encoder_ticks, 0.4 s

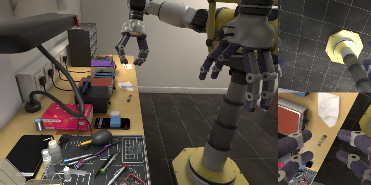R joints 119 78 -108 133 97 -76 -115, 528 -415 183, 22 20 -95, -96 19 -18, 60, tips 29 -42 235, 29 43 234, -29 43 234, -29 -43 234. L joints 110 40 -88 123 -69 94 -21, 492 195 264, 0 0 -100, -26 -96 0, 202, tips 29 117 235, 29 -117 234, -29 -117 234, -29 117 234. Torso joints 546. Camera 1090 491 521, -51 -73 -46, -83 55 6
3399,2930,814,3560,3157,1184,741,60,29,-42,235,29,43,234,-29,43,234,-29,-43,234,3303,2507,1041,3451,1262,3113,1804,202,29,117,235,29,-117,234,-29,-117,234,-29,117,234,546

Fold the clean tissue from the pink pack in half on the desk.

done
